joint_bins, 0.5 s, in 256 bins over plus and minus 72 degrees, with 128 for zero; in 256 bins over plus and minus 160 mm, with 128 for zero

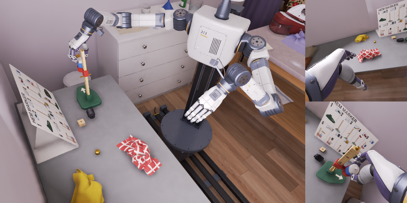R joints 68 63 -42 82 57 -83 30, 621 -505 258, -1 2 -100, 93 -36 -2, 28, tips 14 25 124, 24 69 125, 6 67 125, -10 43 56, -22 42 51. L joints 64 36 -35 102 62 -90 43, 596 141 287, -6 -33 -94, -99 16 0, 96, tips 15 12 123, 21 -106 124, 4 -106 125, -13 -107 122, -28 -104 102. Torso joints 694. Base. Camera 1312 288 991, -64 -32 -70, -53 84 10

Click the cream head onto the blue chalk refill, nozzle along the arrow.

128 128 128 128 128 128 128 36 127 125 129 128 130 129 128 129 129 128 128 128 128 128 128 128 128 128 128 128 128 128 255 128 128 128 128 128 128 128 128 128 128 128 128 128 128 128 128 128 128 128
